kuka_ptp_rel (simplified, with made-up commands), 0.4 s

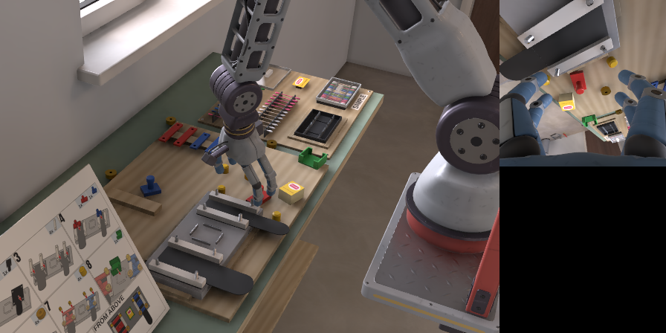R joints 0 39 128 -52 21 75, 676 -69 87, -1 -28 -96, 91 -40 11, 101, tips 18 -58 147, 18 59 147, -18 59 147, -18 -58 147. Torso joints 462. Camera 245 1003 899, 30 -77 -56, -91 -40 6

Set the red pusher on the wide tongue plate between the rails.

PTP_REL {A1 7.06, A2 -2.49, A3 2.40, A4 17.65, A5 -5.62, A6 13.94}
GRIP(75.3)
SET_thumb({thumb_x 0.0, thumb_y 7.9, thumb_z 0.1})
SET_index({index_x 0.0, index_y -13.8, index_z -0.1})
SET_middle({middle_x 0.0, middle_y -13.4, middle_z -0.1})
SET_ring({ring_x 0.0, ring_y 13.5, ring_z -0.1})
